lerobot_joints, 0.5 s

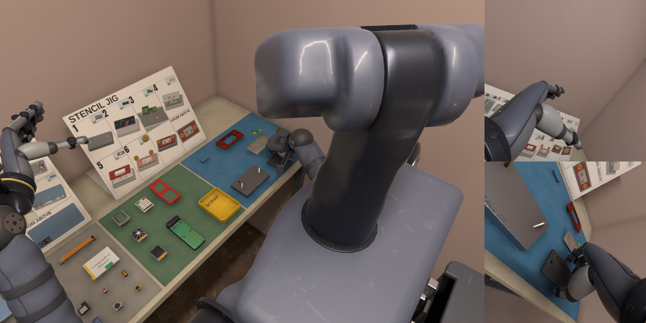R joints -5 14 30 105 12 -62 -36, 437 -517 18, 2 -45 -89, 100 4 0, 33, tips 15 13 124, 15 77 126, 6 44 66, -10 40 59, -21 40 53. L joints 32 13 -4 113 60 -52 51, 587 74 441, 18 -98 -9, -95 -15 -29, 96, tips 15 12 123, 21 -106 124, 4 -106 125, -13 -107 122, -28 -104 102. Torso joints 797. Base. Camera -1 225 824, 46 -55 -70, -77 -64 0
{"right_j1.pos": -5.1, "right_j2.pos": 13.6, "right_j3.pos": 30.1, "right_j4.pos": 105.3, "right_j5.pos": 12.0, "right_j6.pos": -62.5, "right_j7.pos": -36.2, "right_grip.pos": 34, "right_thumb_x.pos": 15.3, "right_thumb_y.pos": 12.7, "right_thumb_z.pos": 124.5, "right_index_x.pos": 15.4, "right_index_y.pos": 76.6, "right_index_z.pos": 125.5, "right_middle_x.pos": 6.0, "right_middle_y.pos": 43.7, "right_middle_z.pos": 65.9, "right_ring_x.pos": -9.6, "right_ring_y.pos": 39.8, "right_ring_z.pos": 58.6, "right_little_x.pos": -21.4, "right_little_y.pos": 40.1, "right_little_z.pos": 53.1, "left_j1.pos": 31.7, "left_j2.pos": 12.7, "left_j3.pos": -4.4, "left_j4.pos": 112.6, "left_j5.pos": 60.1, "left_j6.pos": -52.3, "left_j7.pos": 51.0, "left_grip.pos": 100, "left_thumb_x.pos": 15.0, "left_thumb_y.pos": 12.0, "left_thumb_z.pos": 123.1, "left_index_x.pos": 21.1, "left_index_y.pos": -105.7, "left_index_z.pos": 124.2, "left_middle_x.pos": 4.0, "left_middle_y.pos": -106.2, "left_middle_z.pos": 125.3, "left_ring_x.pos": -12.6, "left_ring_y.pos": -106.9, "left_ring_z.pos": 121.5, "left_little_x.pos": -28.1, "left_little_y.pos": -104.4, "left_little_z.pos": 102.2, "t1.pos": 796.9, "forward.pos": 0.0, "left.pos": 0.0, "turn_left.pos": 0.0}

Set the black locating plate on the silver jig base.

{"right_j1.pos": -4.0, "right_j2.pos": 13.0, "right_j3.pos": 27.2, "right_j4.pos": 114.5, "right_j5.pos": 7.9, "right_j6.pos": -71.8, "right_j7.pos": -31.3, "right_grip.pos": 18, "right_thumb_x.pos": 16.3, "right_thumb_y.pos": 25.5, "right_thumb_z.pos": 123.3, "right_index_x.pos": 16.4, "right_index_y.pos": 64.1, "right_index_z.pos": 123.6, "right_middle_x.pos": 6.0, "right_middle_y.pos": 44.8, "right_middle_z.pos": 62.3, "right_ring_x.pos": -9.7, "right_ring_y.pos": 40.8, "right_ring_z.pos": 57.4, "right_little_x.pos": -21.5, "right_little_y.pos": 41.4, "right_little_z.pos": 51.5, "left_j1.pos": 31.8, "left_j2.pos": 12.7, "left_j3.pos": -4.3, "left_j4.pos": 112.6, "left_j5.pos": 60.3, "left_j6.pos": -52.4, "left_j7.pos": 51.0, "left_grip.pos": 100, "left_thumb_x.pos": 15.0, "left_thumb_y.pos": 12.0, "left_thumb_z.pos": 123.1, "left_index_x.pos": 21.1, "left_index_y.pos": -105.6, "left_index_z.pos": 124.2, "left_middle_x.pos": 4.0, "left_middle_y.pos": -106.2, "left_middle_z.pos": 125.3, "left_ring_x.pos": -12.6, "left_ring_y.pos": -106.9, "left_ring_z.pos": 121.5, "left_little_x.pos": -28.1, "left_little_y.pos": -104.4, "left_little_z.pos": 102.2, "t1.pos": 796.2, "forward.pos": 0.0, "left.pos": 0.0, "turn_left.pos": 0.0}
